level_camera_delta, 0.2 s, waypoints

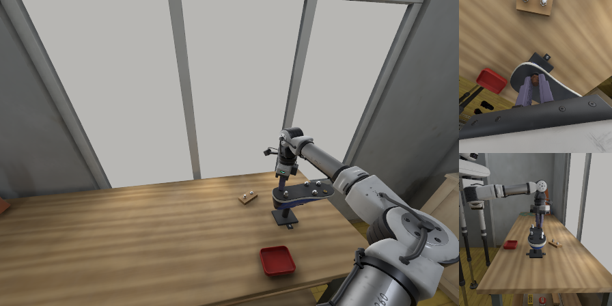R 222 444 511, 1 100 -1, 49 0 87, 15. Base. Camera 627, 0 49 87, 100 0 0

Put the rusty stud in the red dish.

R499496501500443501485 B500500500
